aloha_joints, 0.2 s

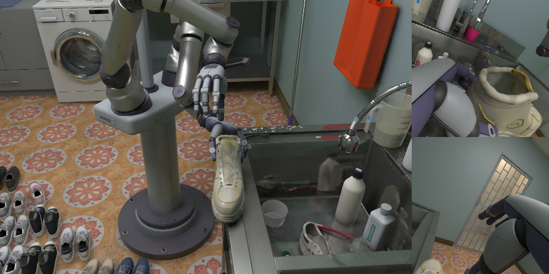R joints -17 29 96 82 -84 -54, 556 -342 521, 37 -51 -78, 24 -75 61, 106, tips 16 -12 136, 28 115 137, 6 116 138, -18 116 134. L joints -51 71 80 56 -47 28, 564 -289 349, 50 -76 -41, -84 -54 0, 60, tips 17 -12 137, 26 -89 138, 5 -88 138, -15 -86 134. Camera 1003 -1015 985, -48 68 -55, 82 57 -1
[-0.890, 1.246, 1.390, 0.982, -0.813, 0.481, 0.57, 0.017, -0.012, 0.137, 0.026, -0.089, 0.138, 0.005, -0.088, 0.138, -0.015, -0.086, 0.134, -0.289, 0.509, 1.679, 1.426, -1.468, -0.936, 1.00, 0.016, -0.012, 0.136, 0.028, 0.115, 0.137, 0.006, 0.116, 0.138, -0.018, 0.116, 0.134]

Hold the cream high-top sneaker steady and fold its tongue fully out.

[-0.889, 1.246, 1.390, 0.982, -0.812, 0.481, 0.42, 0.019, -0.044, 0.131, 0.025, -0.072, 0.136, 0.005, -0.077, 0.136, -0.015, -0.081, 0.133, -0.304, 0.630, 1.610, 1.370, -1.526, -1.016, 1.00, 0.016, -0.012, 0.136, 0.028, 0.115, 0.137, 0.005, 0.116, 0.138, -0.018, 0.116, 0.134]
